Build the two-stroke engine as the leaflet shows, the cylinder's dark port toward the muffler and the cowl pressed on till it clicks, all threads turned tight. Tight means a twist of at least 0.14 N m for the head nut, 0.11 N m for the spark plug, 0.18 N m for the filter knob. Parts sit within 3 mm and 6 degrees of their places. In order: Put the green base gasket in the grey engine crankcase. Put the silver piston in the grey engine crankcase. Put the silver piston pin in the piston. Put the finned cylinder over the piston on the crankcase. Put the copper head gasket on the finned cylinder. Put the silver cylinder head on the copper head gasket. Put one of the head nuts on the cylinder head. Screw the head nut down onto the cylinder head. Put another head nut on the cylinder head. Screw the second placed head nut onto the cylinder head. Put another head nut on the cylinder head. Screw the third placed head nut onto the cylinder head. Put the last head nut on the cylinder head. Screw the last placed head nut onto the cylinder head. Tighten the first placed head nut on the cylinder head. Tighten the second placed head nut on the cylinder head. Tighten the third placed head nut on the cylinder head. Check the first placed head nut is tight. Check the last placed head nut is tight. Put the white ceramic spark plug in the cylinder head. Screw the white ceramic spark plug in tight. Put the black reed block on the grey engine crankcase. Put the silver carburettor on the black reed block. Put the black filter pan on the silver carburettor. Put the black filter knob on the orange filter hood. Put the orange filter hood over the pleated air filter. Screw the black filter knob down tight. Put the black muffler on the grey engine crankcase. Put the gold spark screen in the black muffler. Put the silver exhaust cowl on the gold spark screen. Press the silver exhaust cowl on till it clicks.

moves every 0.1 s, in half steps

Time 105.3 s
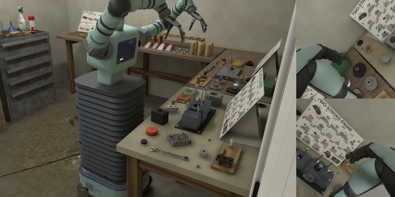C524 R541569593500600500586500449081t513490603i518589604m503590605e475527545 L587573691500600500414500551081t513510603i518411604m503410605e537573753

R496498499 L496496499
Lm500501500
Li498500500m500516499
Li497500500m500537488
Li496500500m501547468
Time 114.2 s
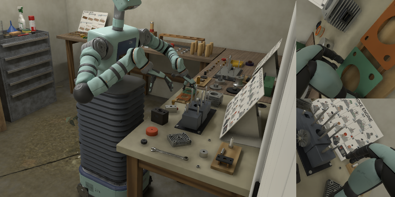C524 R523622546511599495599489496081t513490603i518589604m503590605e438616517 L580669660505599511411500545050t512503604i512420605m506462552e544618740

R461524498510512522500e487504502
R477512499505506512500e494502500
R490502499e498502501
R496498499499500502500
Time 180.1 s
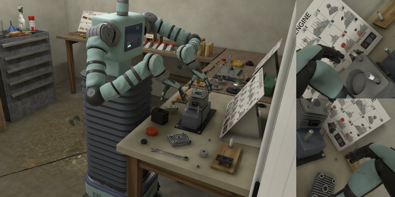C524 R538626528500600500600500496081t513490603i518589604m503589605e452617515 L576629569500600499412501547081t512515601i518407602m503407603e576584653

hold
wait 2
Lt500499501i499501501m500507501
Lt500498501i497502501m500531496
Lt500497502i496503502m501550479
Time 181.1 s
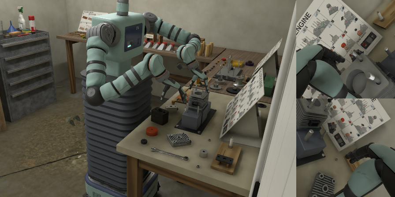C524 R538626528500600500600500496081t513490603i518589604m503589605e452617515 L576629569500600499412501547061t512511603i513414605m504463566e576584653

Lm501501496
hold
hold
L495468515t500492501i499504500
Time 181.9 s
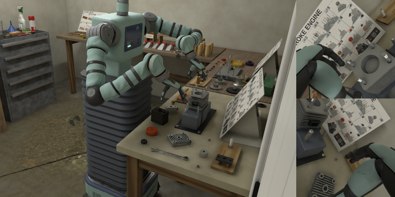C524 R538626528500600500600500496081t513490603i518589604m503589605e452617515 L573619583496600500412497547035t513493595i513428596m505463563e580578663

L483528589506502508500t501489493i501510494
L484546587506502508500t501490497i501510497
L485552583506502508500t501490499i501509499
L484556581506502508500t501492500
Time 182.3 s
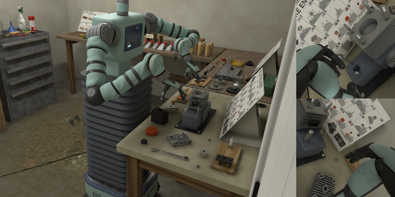C524 R538626528500600500600500496081t513490603i518589604m503589605e452617515 L570630602491599504413490548018t514482591i514440592m505463563e579582680

L484558581506502508500i501505500
L484556581504502507500t499501499i500504499m500500499
L484554581505502506500t499505499i500502500m499500500
L484556581506502506500t500500499m499500500
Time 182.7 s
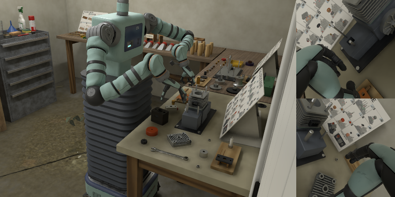C524 R538626528500600500600500496081t513490603i518589604m503589605e452617515 L567643620486599508415484549015t513481590i514444591m505463562e573587698

L486556579504502507500i500503499m500501500
L484556579504502507500t501490497i502510496m501500498
L485556577505502506500t500498500i500499500m501500500
L486554567505502506500t500500501
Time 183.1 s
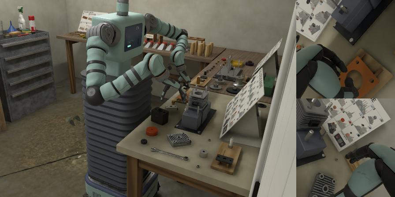C524 R538626528500600500600500496081t513490603i518589604m503589605e452617515 L563656637481598511416478550007t514476589i515448590m506464561e565587713

L489552551i499494502
L493548529501500502500
L498538512
L499520502
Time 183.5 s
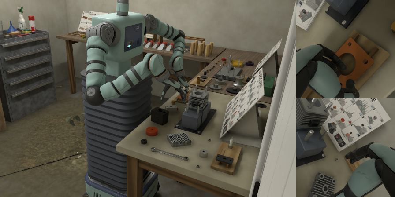C524 R538626528500600500600500496081t513490603i518589604m503589605e452617515 L562666643479597512417476550012t514478591i515444591m506464562e561589718

hold
hold
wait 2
L498498499
L499498498
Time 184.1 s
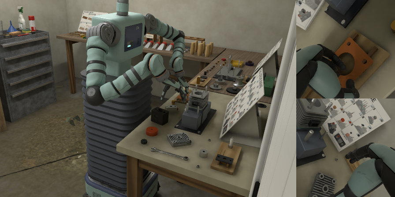C524 R538626528500600500600500496081t513490603i518589604m503589605e452617515 L562667642479597512417476550012t514478591i515444591m506464562e561590718

hold
hold
hold
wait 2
L498510499e504502495
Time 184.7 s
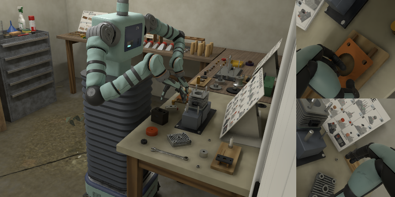C524 R538626528500600500600500496081t513490603i518589604m503589605e452617515 L562667642479597512417476550012t514478591i515444591m506464562e561590718

L498520499
L498520501
L498516501
L498508501
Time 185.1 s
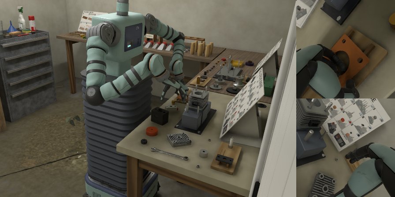C524 R538626528500600500600500496081t513490603i518589604m503589605e452617515 L563671642479597512417476550011t514478591i515444590m506464562e560592716

L498502501
hold
Li499499502
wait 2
Lt501498500i500500502
L498502501502502501500t500495500i500504501
hold
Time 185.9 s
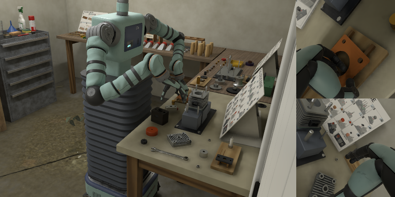C524 R538626528500600500600500496081t513490603i518589604m503589605e452617515 L563671642480597513417476551008t514475591i515447591m506464562e561592716

Lt500501500i501504501
Li500504501
Li500504501
Li500504501
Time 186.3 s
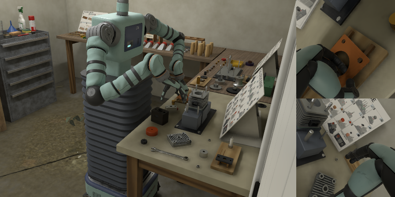C524 R538626528500600500600500496081t513490603i518589604m503589605e452617515 L563671642480597513417476551007t514477591i515452591m506464562e561592716

Li501505501
Lt500498499i500501499
L495500503t500495498i500502498m500500498
Lt501492497i501504496m500500497
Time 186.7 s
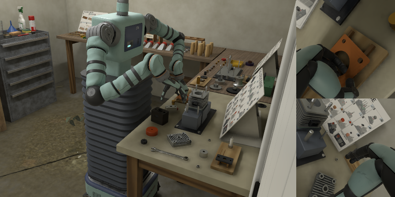C524 R538626528500600500600500496081t513490603i518589604m503589605e452617515 L563671642480597513417476551005t515475590i515452591m506464561e561592716

L498498501504500507500t501495498i501504497
L500496500513498521500t500496499i501505498m500500497
L502494499517498528500i500503500m500500497
L505492497518500529500
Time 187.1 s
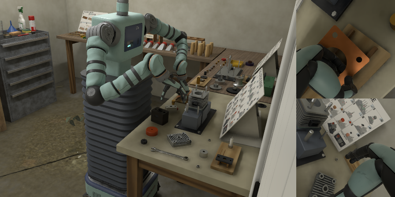C524 R538626528500600500600500496081t513490603i518589604m503589605e452617515 L562671642465591521422459547000t515472589i516456590m506464557e564590713

L503488497517500526500t500497500m500500497
L502486499512500522500i500502500
L502482499509500517500m500500498
L500478500507500512500t500497499i500503499m500499498
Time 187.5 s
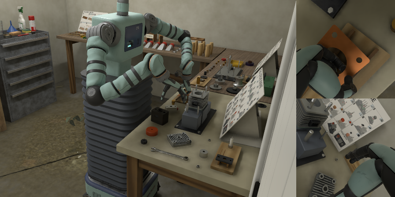C524 R538626528500600500600500496081t513490603i518589604m503589605e452617515 L563668642451582529430443543000t515471590i516457591m506463555e569587707

L498480499505500506500
Li501503499
Lt501497499
hold
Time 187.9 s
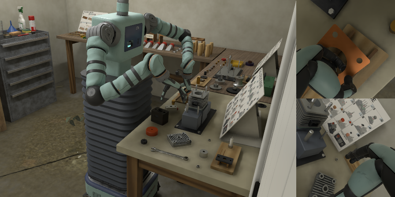C524 R538626528500600500600500496081t513490603i518589604m503589605e452617515 L563666642450581531431441542000t515470590i517457591m506462554e570586707

Li500504498
hold
hold
hold
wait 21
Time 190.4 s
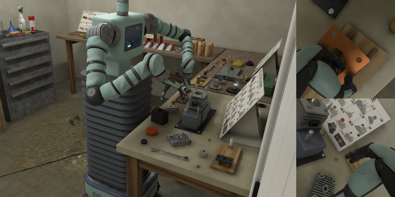C524 R538626528500600500600500496081t513490603i518589604m503589605e452617515 L563666642450581531431441542000t515470590i516457591m506463553e570586707

L498492499
L500470485501500502500
L502446465503498503500
L504434445505498504500
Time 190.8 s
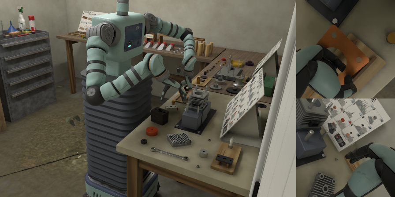C524 R538626528500600500600500496081t513490603i518589604m503589605e452617515 L563658637448580531431440540000t515470590i516457591m506463553e572583704

L504428432505498504500
L504428426507496504500
L504428426506496506500
L506428426506496506500
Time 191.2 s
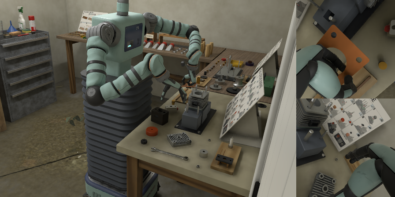C524 R538626528500600500600500496081t513490603i518589604m503589605e452617515 L564643620445576534433435535000t515470590i516457591m506463553e579577688

L506428426507496504500
L506428426505498504500
L504430426505498506500
L505436422506496506500
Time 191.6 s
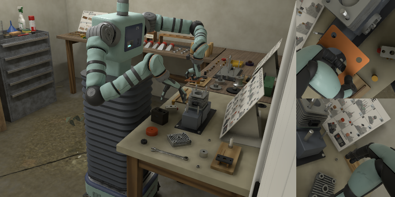C524 R538626528500600500600500496081t513490603i518589604m503589605e452617515 L566628603441572536435431530000t515470590i516457591m506463553e582567671

L507442416506496506500
L506454412506496506500
L507468410506496506500
L506492418505496506500
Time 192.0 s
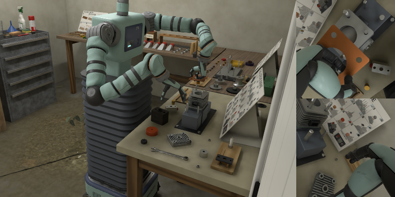C524 R538626528500600500600500496081t513490603i518589604m503589605e452617515 L567619583436566539438425524000t515470590i516457591m506463553e579561649

L505516430503496503500
L503530457501498502500
L501534484
L501522498
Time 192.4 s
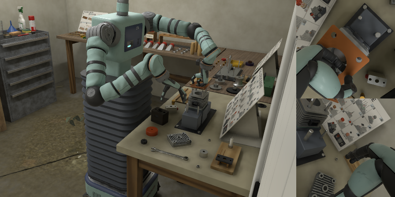C524 R538626528500600500600500496081t513490603i518589604m503589605e452617515 L568625574434564539439423522000t515470590i516457591m506463553e574565636

hold
hold
hold
hold
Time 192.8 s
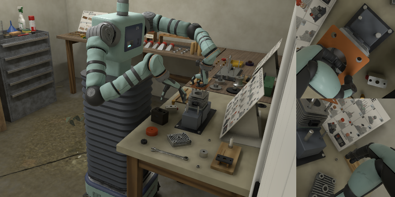C524 R538626528500600500600500496081t513490603i518589604m503589605e452617515 L568626574434564539439424522000t515470590i516457591m506463553e573566636

hold
L499498504
L500498506
hold
hold
